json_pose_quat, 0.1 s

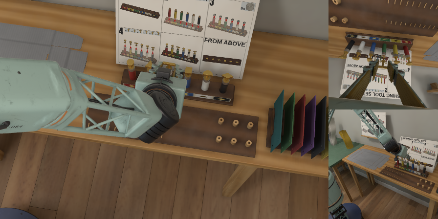R 722 -502 175, 68 12 -73, -14 99 3, 35. Base. Camera 216 -661 1278, 33 11 -94, 31 -95 0
{"arm": {"position": [0.722, -0.502, 0.175], "rotation": [0.366, -0.058, 0.928, 0.040], "gripper": 0.035}, "base": [0.000, 0.000, 0.000]}

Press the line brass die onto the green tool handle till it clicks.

{"arm": {"position": [0.724, -0.502, 0.168], "rotation": [0.370, -0.070, 0.926, 0.030], "gripper": 0.026}}
